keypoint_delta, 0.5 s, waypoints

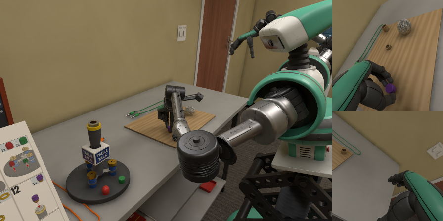R 422 195 1252, 0 100 0, -82 0 57, 96, tips 15 -12 123, 21 106 124, 4 106 125, -13 107 122, -28 104 102. L 39 460 873, 1 100 0, 20 0 -98, 21, tips 15 -29 125, 24 -65 125, 6 -65 126, -10 -40 66, -22 -39 59. Base. Camera 496, 2 40 92, 100 -4 0

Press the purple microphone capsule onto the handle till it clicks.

R500500500 L500500500496500519504500481t500488497i499506499m500507498r500500499l501500499 B500500500
